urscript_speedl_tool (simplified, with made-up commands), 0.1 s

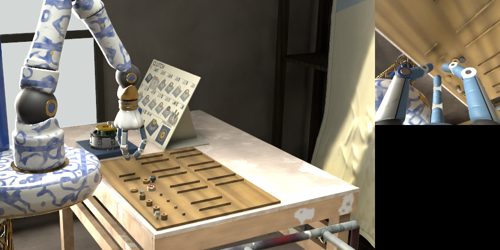R -177 612 1732, 0 100 0, 72 0 -70, 21, tips 0 -19 147, 16 9 146, -16 9 146. Base. Camera 708, 0 29 96, 100 -1 0

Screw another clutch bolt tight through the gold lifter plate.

speedl(in_tool([-0.113, 0.175, 0.030, -0.02, 0.08, -0.68]), a=5)
rq_move(216)
set_thumb([0.000, 0.000, 0.000])
set_index([0.000, 0.000, 0.000])
set_middle([0.000, 0.000, 0.000])
set_base([0.000, 0.000, 0.00])
